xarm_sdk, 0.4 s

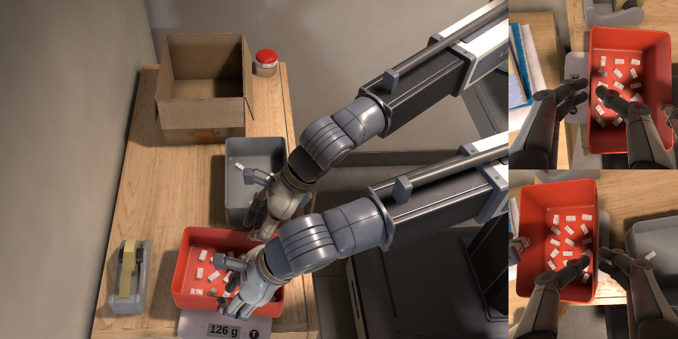R 640 185 99, 47 8 -88, -7 -99 -12, 11, tips 0 -13 145, 12 15 146, -12 15 146. L 686 314 99, 46 -13 -88, -16 -98 6, 10, tips 0 12 145, 12 -15 146, -12 -15 146. Camera 654 653 849, -2 -63 -77, -100 3 0
right.set_servo_cartesian([640.1, 185.0, 99.0, -171.9, -27.3, -7.7])
right.set_gripper_position(71)
right.move_thumb(0.0, -13.1, 145.3)
right.move_index(11.5, 14.6, 146.4)
right.move_middle(-11.5, 14.5, 146.2)
left.set_servo_cartesian([685.5, 314.1, 99.3, 176.0, -28.0, -7.5])
left.set_gripper_position(67)
left.move_thumb(0.0, 11.9, 144.8)
left.move_index(11.5, -15.2, 146.2)
left.move_middle(-11.5, -15.3, 146.2)

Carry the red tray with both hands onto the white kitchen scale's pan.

right.set_servo_cartesian([601.4, 150.8, 170.2, -172.0, -27.3, -7.7])
right.set_gripper_position(320)
right.move_thumb(0.0, -33.2, 145.4)
right.move_index(11.5, 30.8, 146.3)
right.move_middle(-11.5, 31.8, 146.2)
left.set_servo_cartesian([644.6, 315.0, 169.4, 176.0, -28.0, -7.5])
left.set_gripper_position(320)
left.move_thumb(0.0, 32.9, 144.8)
left.move_index(11.5, -32.0, 146.5)
left.move_middle(-11.5, -32.1, 146.5)
